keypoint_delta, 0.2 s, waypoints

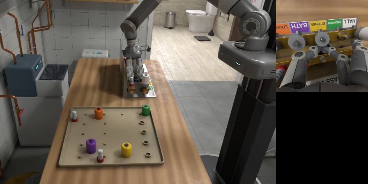R 27 618 1371, 18 97 -18, -5 -17 -98, 0, tips 0 -13 176, 30 100 174, 0 10 178, -30 107 170. Base. Camera 677, 3 47 88, 100 -6 0

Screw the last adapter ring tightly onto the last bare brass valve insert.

R500486498500500500500500500t500507497i500500500m500489495r500492505 B500500500
